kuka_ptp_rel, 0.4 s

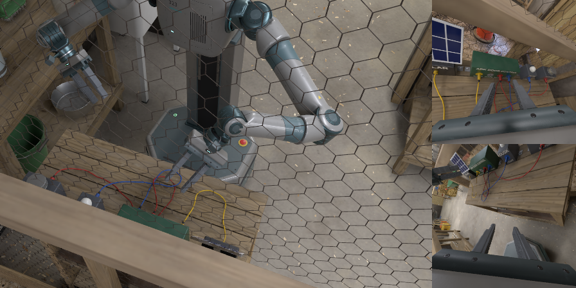R joints 31 48 -14 132 -89 88 54, 473 -178 125, 15 69 -71, 15 -72 -67, 50. L joints 61 56 -47 117 -114 69 69, 681 250 171, 61 -38 -70, 8 -84 53, 50. Torso joints 671. Base. Camera 1311 635 1388, -54 -23 -81, -43 90 4

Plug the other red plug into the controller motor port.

END
